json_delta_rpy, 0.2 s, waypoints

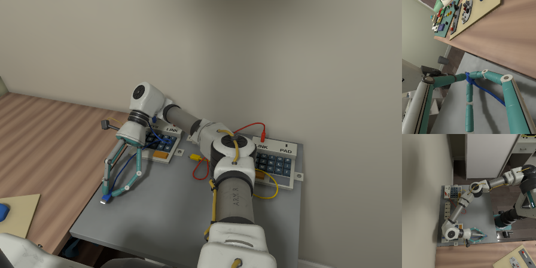R 369 190 33, -85 9 -52, 52 -10 -85, 14, tips 0 -13 200, 13 0 197, -11 8 197. Base. Camera -21 -202 673, 71 22 -67, 28 -96 -2

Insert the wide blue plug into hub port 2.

{"arm": {"position": {"x": 7.0, "y": -6.0, "z": 17.1}, "rotation": {"roll": -9.8, "pitch": -1.9, "yaw": -8.4}, "grip": 0.00, "thumb": {"thumb_x": 0.0, "thumb_y": 0.1, "thumb_z": 0.0}, "index": {"index_x": -14.4, "index_y": -0.2, "index_z": -4.2}, "middle": {"middle_x": 13.0, "middle_y": -4.4, "middle_z": -4.4}}}
